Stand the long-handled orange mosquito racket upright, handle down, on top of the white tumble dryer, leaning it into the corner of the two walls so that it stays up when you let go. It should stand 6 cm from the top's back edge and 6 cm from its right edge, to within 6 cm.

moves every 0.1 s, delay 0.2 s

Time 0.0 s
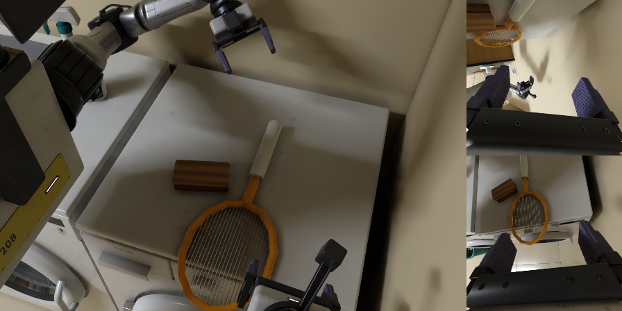C550 R520652318511563577595516473094e455663243 L510661449540553425590462522094e422677501

hold
B498500494
B493500479
B487500461
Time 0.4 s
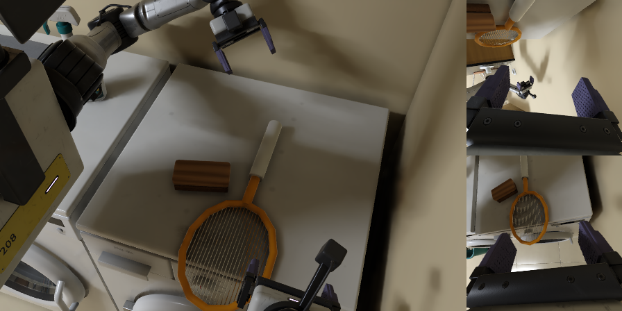C550 R519652316512563577594516472094e454663242 L510661448539553425590462521094e423678501

B482500449
B482499449
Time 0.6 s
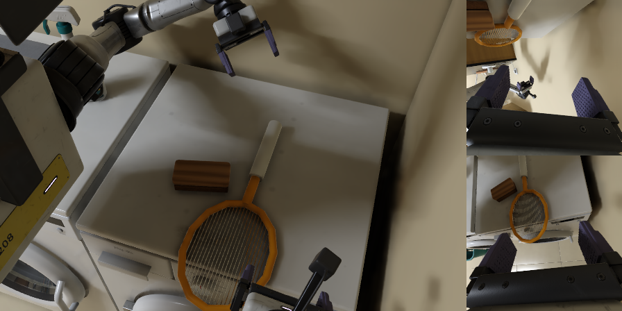C550 R515652311516563576593516467094e445662240 L512661443536553423591462516094e428677500

B486498459
B492499477
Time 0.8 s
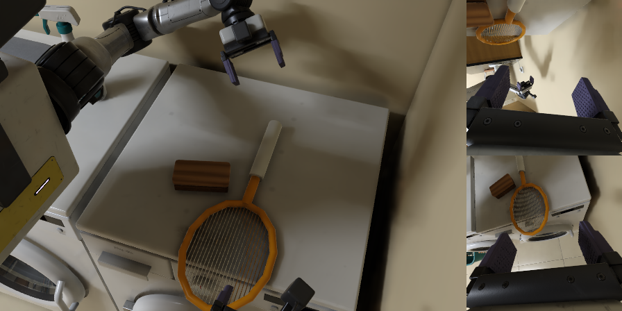C550 R504652301523563574589516458094e431662238 L514662433528553420592463507094e435677498

hold
hold
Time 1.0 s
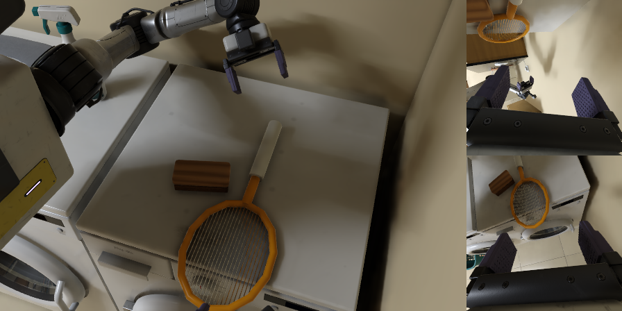C550 R501652299525563573588516456094e424663237 L515662430526553419593463505094e438677496

hold
hold
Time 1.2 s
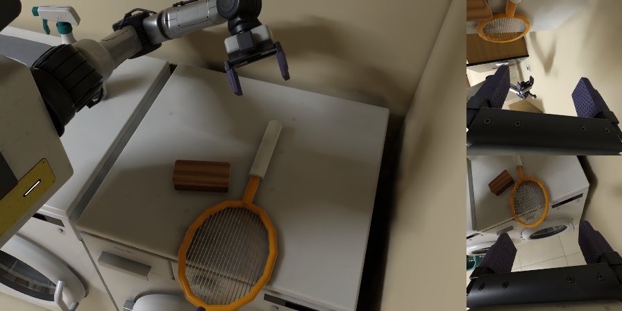C550 R501652299525563573588516456094e424663237 L515661430526553419593462505094e438677496

hold
hold
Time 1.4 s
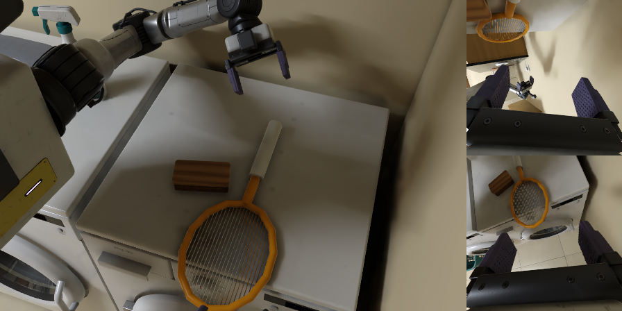C550 R501652299525563573588516456094e424663237 L515661430526553419593462505094e438677496

L500500499500501500493
L498503490501505499500
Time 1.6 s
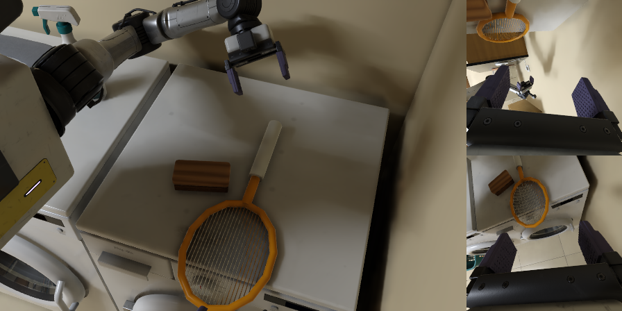C550 R501652299525563573588516456094e424663237 L515661430526553419593462505094e438678496

L495507482502509497487
L494508479502514496500
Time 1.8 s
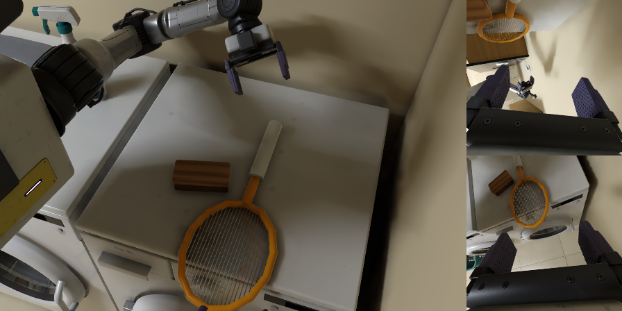C550 R501652299525563573588516456094e424663237 L515662429524553419592462502094e439677496

L494507479502517496483
L494506481503518495500
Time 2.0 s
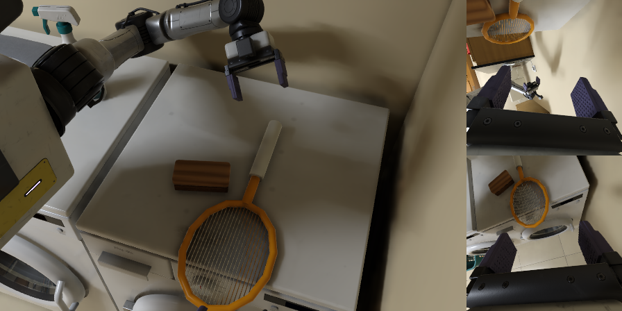C550 R501652299525563573588516456094e424663237 L513664424517554418591459492082e441677496

L494507483503519495494
L494507484503519496500
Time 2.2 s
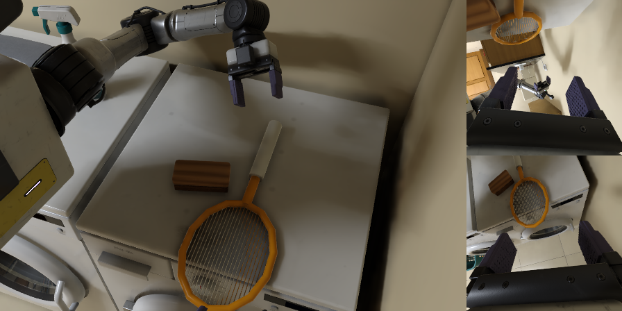C550 R501652299525563573588516456094e424663237 L512665420508555417587456479074e445675496

L494507484503518495493
L494507484503518495500
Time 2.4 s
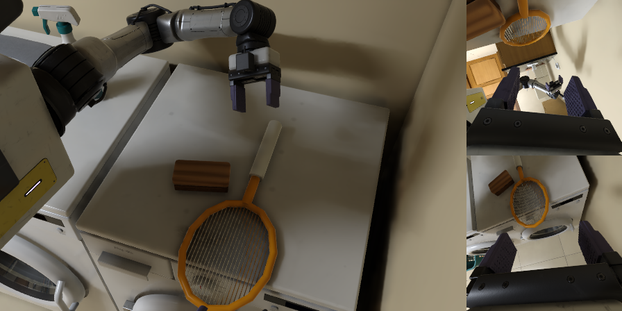C550 R501652299525563573588516456094e424663237 L511667416498557418582454466068e449672496

L495507485503519495493
L495506486503519495500
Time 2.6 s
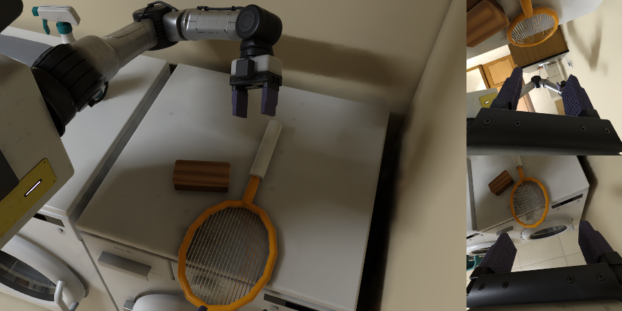C550 R501652299525563573588516456094e424663237 L509669412487560421573451451056e453670496

L495506487503518495494
L495507487503518496500e522472497
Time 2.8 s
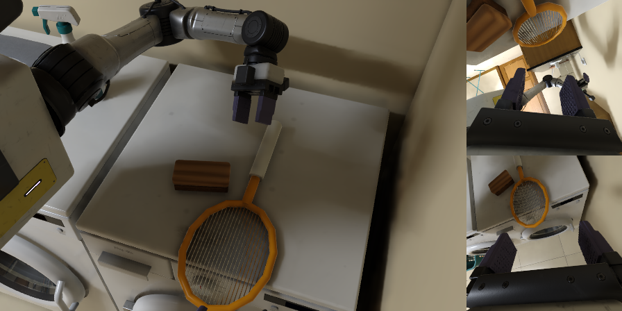C550 R501652299525563573588516456094e424663237 L508670409480562424565450443053e458666495

L496507487503519496493
L496507488503519495500
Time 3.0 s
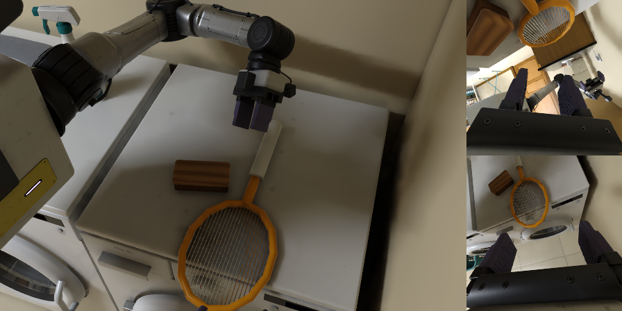C550 R501652299525563573588516456094e424663237 L507671407472564428555450434047e463660495

L496506489503518495500
L496506490503518495500
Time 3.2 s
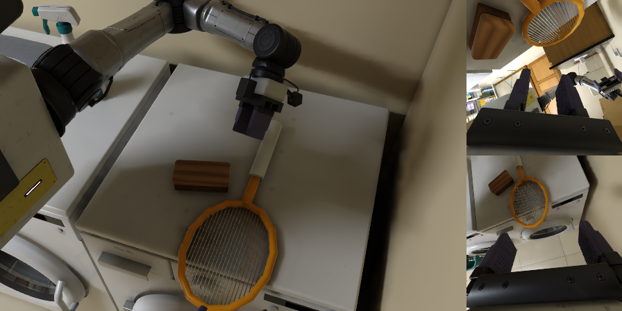C550 R501652299525563573588516456094e424663237 L506673403463568436540449424040e468653493

L496506490503518495500
L497506490503518495500
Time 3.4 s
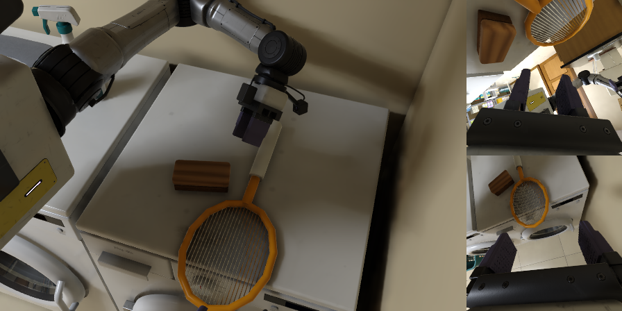C550 R501652299525563573588516456094e424663237 L506674402459570441531450419040e472646491

L497507491503519495500
L497507492503519495500
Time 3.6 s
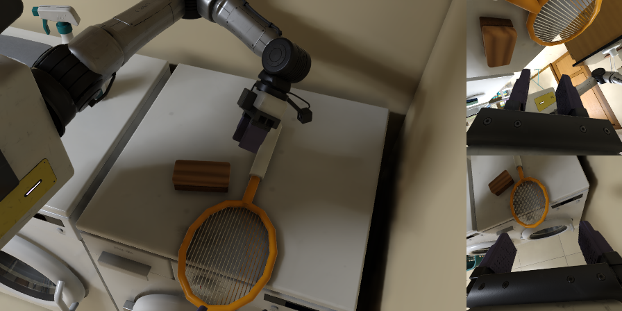C550 R501652299525563573588516456094e424663237 L505675399454573449517451415040e477639488

L497506492503518495500
L498506492503518495500
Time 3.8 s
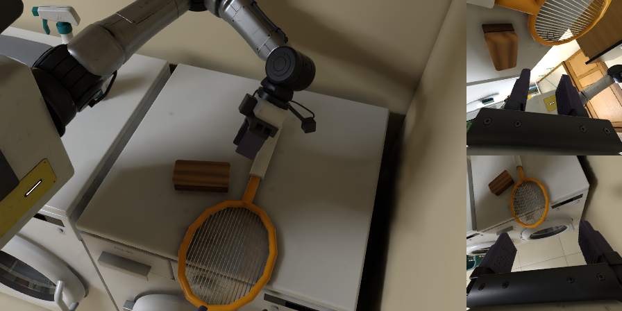C550 R501652299525563573588516456094e424663237 L504677397449576460499453412040e482632484

L498506493504518495500
L498506494503518495500
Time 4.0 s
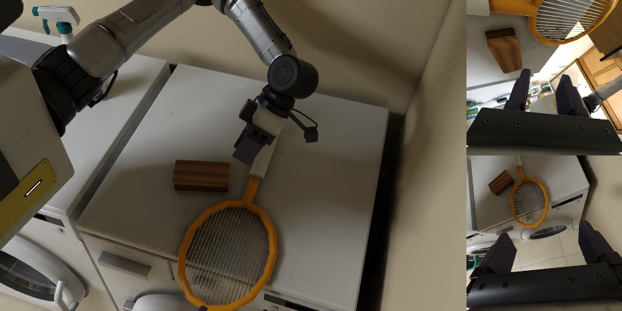C550 R501652299525563573588516456094e424663237 L504678396447578466489455412040e486626480

L498506494503519495500
L499505494503519495500e515487479
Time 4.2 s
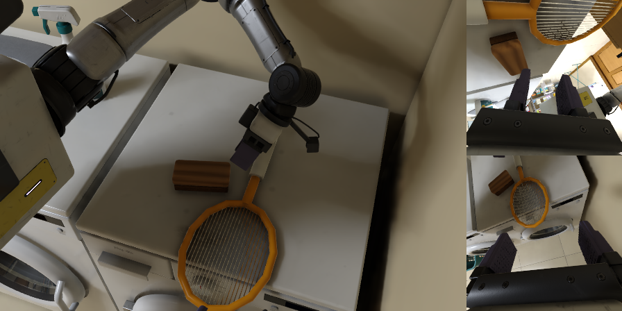C550 R501652299525563573588516456094e424663237 L503680394446581476475457413040e490621475

L499505495503518495500
L500506496503518495500
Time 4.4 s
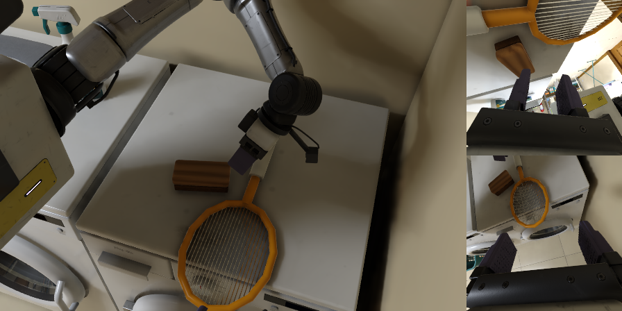C550 R501652299525563573588516456094e424663237 L503681393447583486461461417040e493618470

L500506496503519495500
L500505496503519495500
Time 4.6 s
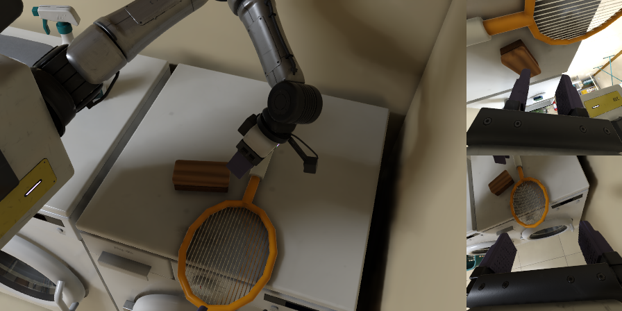C550 R501652299525563573588516456094e424663237 L503682392448586495449464422040e496616466

L500505496503518495500
L500505496503518495500
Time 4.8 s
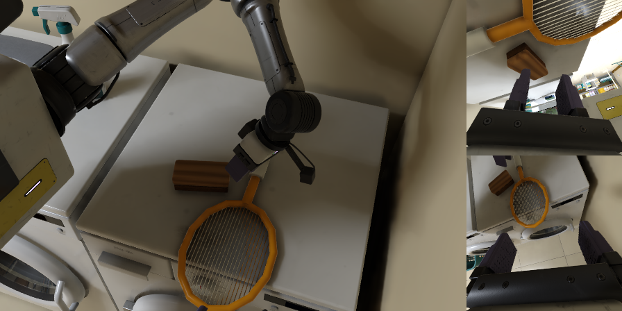C550 R501652299525563573588516456094e424663237 L503684391453588506434469432040e499613461

L500505497503518495500
L501505498503518495500
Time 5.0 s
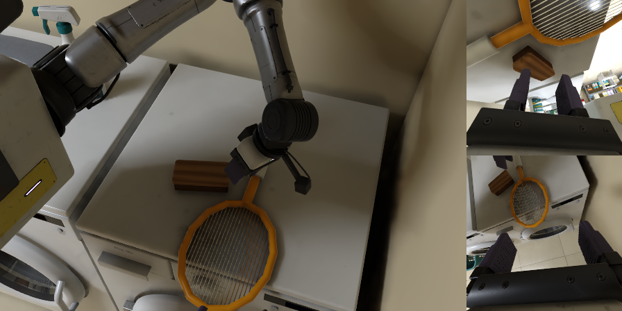C550 R501652299525563573588516456094e424663237 L503684391456589512426472438040e501611456

L501505498503519495500
L501505498503519495500
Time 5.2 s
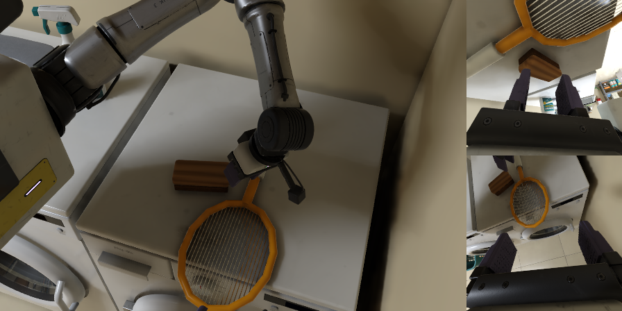C550 R501652299525563573588516456094e424663237 L503686390461590520418476449040e502609452

L502505499503518495500
L502505499503518495500e505497486
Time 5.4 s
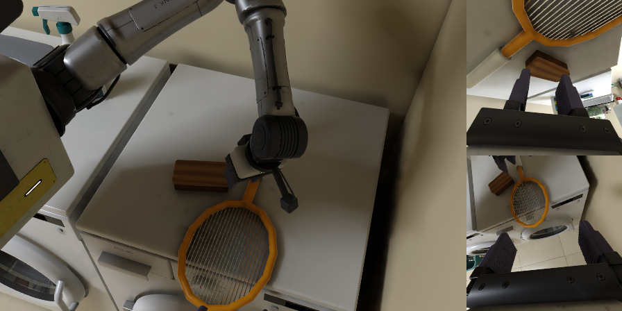C550 R501652299525563573588516456094e424663237 L503687390468591527410480461040e503608448

L502505499503518495500e505498486
L502505499503518495500
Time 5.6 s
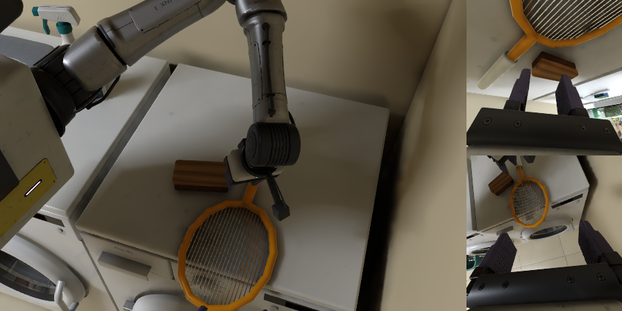C550 R501652299525563573588516456094e424662237 L504688389476591533405485473040e505607445

L502504500503519495500
L503504500503519495500
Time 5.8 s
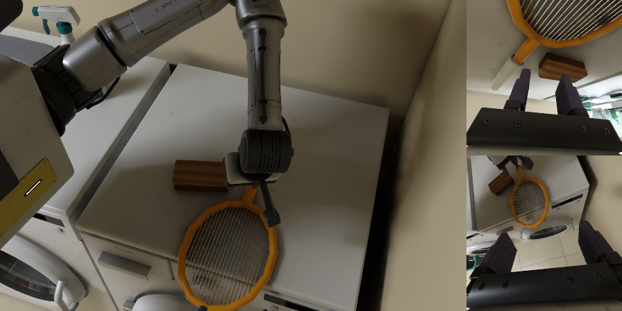C550 R501652299525563573588516456094e424662237 L504689389484591538402489486040e505606442

L503504500503519495500
L502504501503518495500
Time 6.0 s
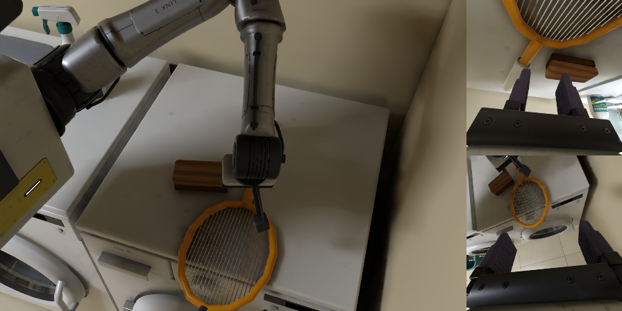C550 R501652299525563573588516456094e424662237 L505690389493591542400493500040e506605439

L502504501503518495500
L503504502503515496500
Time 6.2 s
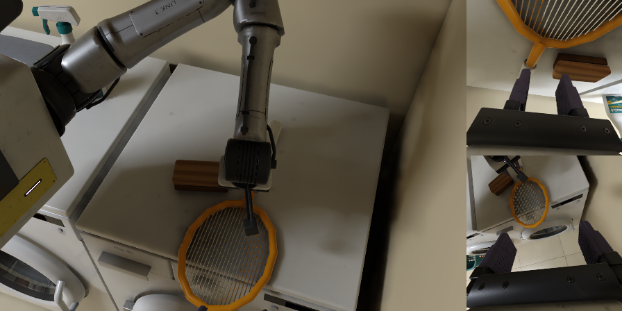C550 R501652299525563573588516456094e424662237 L505691389503590544401496514040e506604437

L503504502502511497500e501501497
L501503501501507498500e501503500
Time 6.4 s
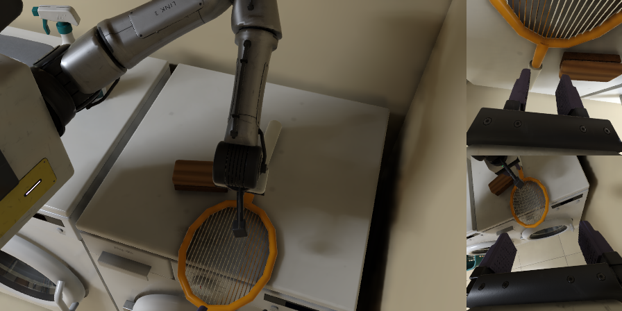C550 R501652299525563573588516456094e424662237 L506692390512588546404499528040e507603435

hold
L500500500500500500500
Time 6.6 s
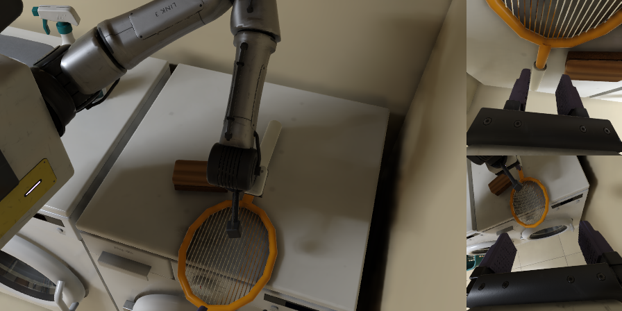C550 R501652299525563573588516456094e424663237 L506692390515588545405500531040e507604435

hold
L501502501
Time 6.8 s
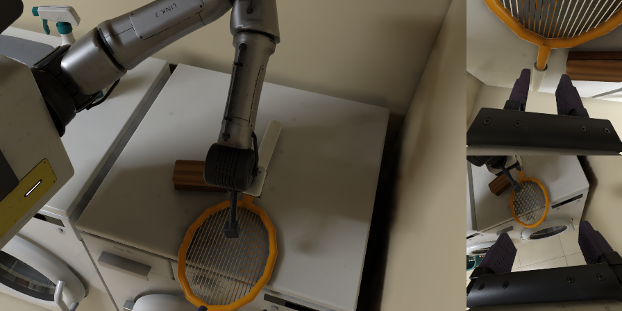C550 R501652299525563573588516456094e424663237 L506692390515588545405500532040e507604435

L503515507
L506529514
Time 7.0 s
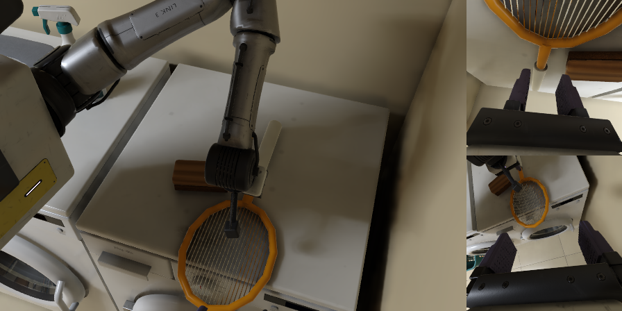C550 R501652299525563573588516456094e424663237 L507693390515588545405500532040e507604435

L507534517
L506531516
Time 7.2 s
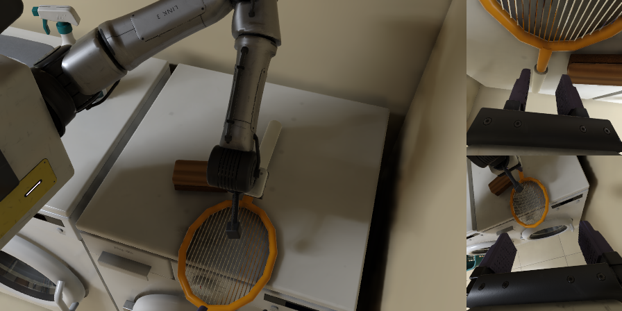C550 R501652299525563573588516456094e424663237 L508699393515588546405500531040e508608436

L504524512
L503518509
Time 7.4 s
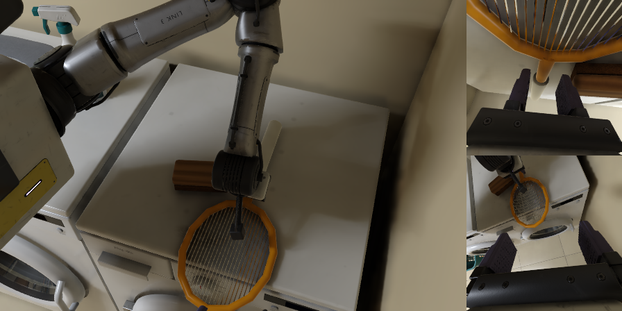C550 R501652299525563573588516456094e424663237 L509706397515588546405500531040e509612437

L502510505
hold
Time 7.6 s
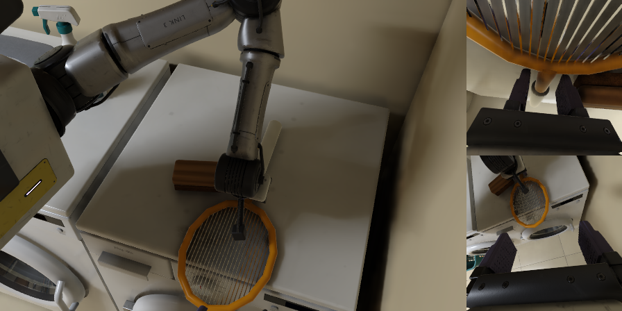C550 R501652299525563573588516456094e424663237 L510710399515588546405500531040e510614437

hold
L500500500500500500460
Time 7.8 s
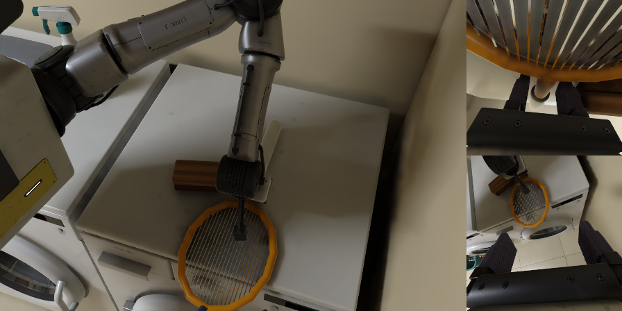C550 R501652299525563573588516456094e424663237 L510711399515588545405500531040e510615438

L500500500
hold
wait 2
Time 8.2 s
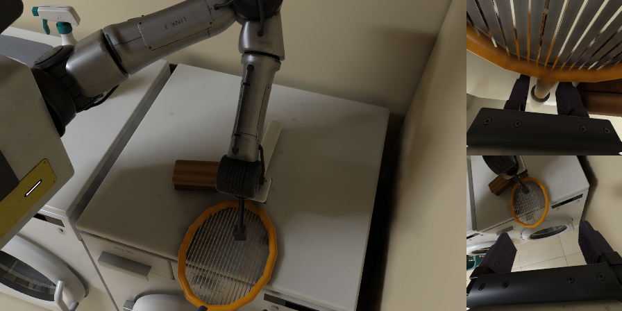C550 R501652299525563573588516456094e424663237 L510711399515588546405500531034e510615438

hold
hold
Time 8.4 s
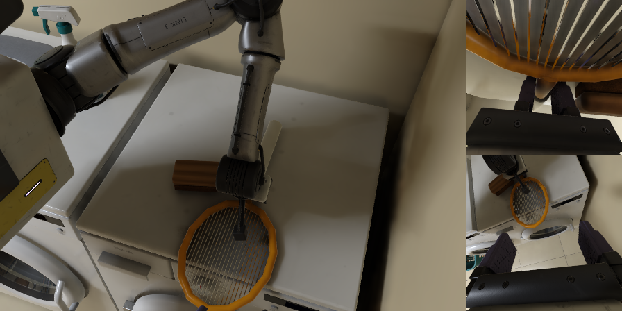C550 R501652299525563573588516456094e424663237 L510711399515588546405500531022e510615438

hold
L500498500
L500487500e496495508
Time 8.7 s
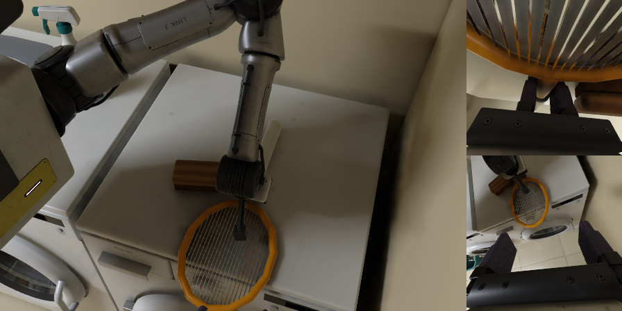C550 R501652299525563573588516456094e424663237 L510711399515588546405500531021e510615438

L501474500499499500500
L502464502497496498500
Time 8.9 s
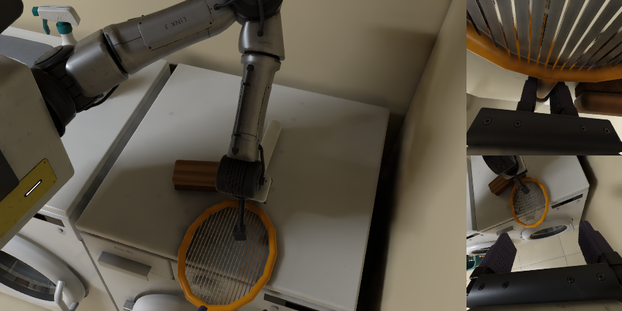C550 R501652299525563573588516456094e424663237 L510710399515588546405500531021e509614439

L502460503495494495500
L501465503494492493500
